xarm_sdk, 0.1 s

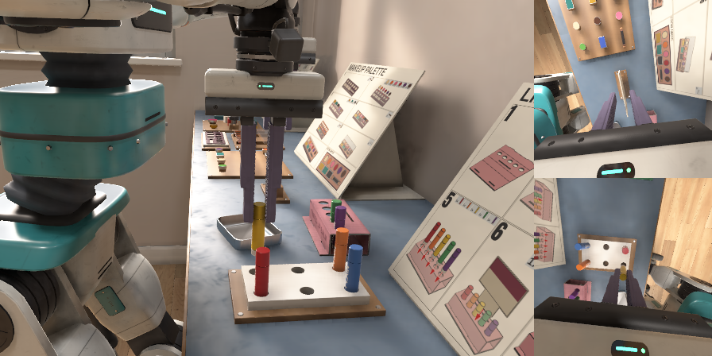R 324 -194 103, 0 0 -100, -99 -13 0, 15. L 336 179 149, 0 0 -100, 99 14 0, 32. Base. Camera 347 -691 293, -3 96 -29, 100 4 4
right.set_servo_cartesian([323.8, -193.9, 102.9, -179.9, 0.1, -82.3])
right.set_gripper_position(97)
left.set_servo_cartesian([336.2, 178.9, 149.3, 179.8, 0.1, 98.2])
left.set_gripper_position(211)
base.move(0.0, 0.0, 0.0)

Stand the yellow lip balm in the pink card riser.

right.set_servo_cartesian([335.0, -174.7, 138.8, -179.9, 0.1, -82.3])
right.set_gripper_position(0)
left.set_servo_cartesian([336.1, 179.0, 149.2, 179.8, 0.1, 98.2])
